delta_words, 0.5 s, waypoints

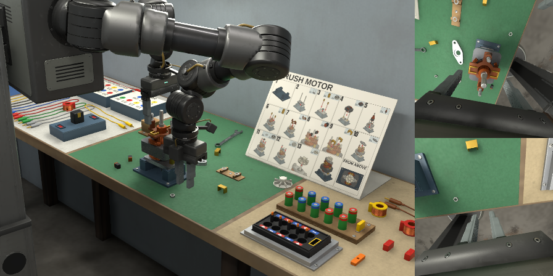R -50 704 1341, 0 100 0, 78 0 -63, 25. L -127 605 1566, 1 100 1, -69 1 -72, 93. Base. Camera 1678, 0 40 92, 100 -1 0

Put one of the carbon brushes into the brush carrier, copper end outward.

R right 0 L left 43 down 9 away 34 cw 15 close 56 B500500500
